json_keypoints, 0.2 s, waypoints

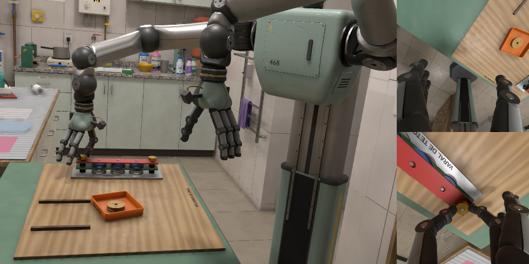R 540 -487 82, 0 -1 -100, 97 26 0, 20, tips 0 -20 145, 23 81 144, 0 17 146, -23 78 144. L 542 63 262, 0 0 -100, 0 -100 0, 126, tips 0 76 145, 23 -74 147, 0 -74 147, -23 -74 147. Base. Camera 1247 709 527, -70 -67 -24, -71 70 9
{"right": {"points": [540.5, -486.6, 202.0, 521.1, -492.5, 82.0, 559.6, -482.2, 81.9], "thumb": [0.0, -20.3, 144.6], "index": [23.0, 80.6, 144.3], "middle": [0.0, 17.2, 146.0], "ring": [-23.0, 78.4, 144.4]}, "left": {"points": [541.9, 62.2, 382.2, 541.7, -10.5, 262.0, 541.7, 135.6, 262.4], "thumb": [0.0, 75.7, 144.9], "index": [23.0, -74.1, 146.5], "middle": [0.0, -74.1, 146.5], "ring": [-23.0, -74.1, 146.5]}, "base": [0.0, 0.0, 0.000]}

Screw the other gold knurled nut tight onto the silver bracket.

{"right": {"points": [541.0, -486.6, 201.3, 529.1, -491.6, 81.4, 552.6, -483.0, 81.3], "thumb": [0.0, 7.2, 130.6], "index": [23.0, 80.2, 144.4], "middle": [0.0, -22.9, 122.7], "ring": [-23.0, 78.5, 144.3]}, "left": {"points": [541.7, 62.6, 382.3, 541.5, -10.3, 262.2, 541.6, 135.8, 262.4]}, "base": [0.1, -0.1, 0.000]}
